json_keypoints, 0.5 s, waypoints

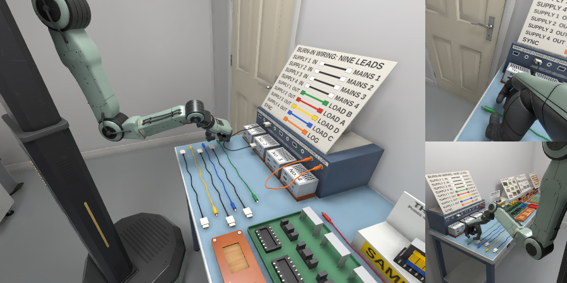R 449 -296 32, 19 30 -93, 85 -52 0, 14, tips 22 33 128, 23 80 130, 8 52 89, -13 48 80. Base. Camera -209 -826 547, 64 55 -53, 63 -77 -4
{"arm": {"points": [426.5, -332.2, 144.1, 434.4, -286.7, 32.0, 463.4, -304.6, 32.0], "thumb": [22.4, 32.8, 128.4], "index": [23.3, 79.8, 130.4], "middle": [8.2, 52.3, 89.4], "ring": [-13.3, 48.4, 79.9]}, "base": [0.0, 0.0, 0.000]}

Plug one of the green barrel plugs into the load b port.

{"arm": {"points": [440.4, -326.3, 113.5, 451.7, -281.8, 1.8, 475.0, -295.9, 1.9], "thumb": [22.4, 37.3, 127.3], "index": [23.7, 74.3, 129.1], "middle": [7.2, 52.3, 89.4], "ring": [-13.3, 48.4, 79.6]}, "base": [0.1, 0.0, 0.000]}
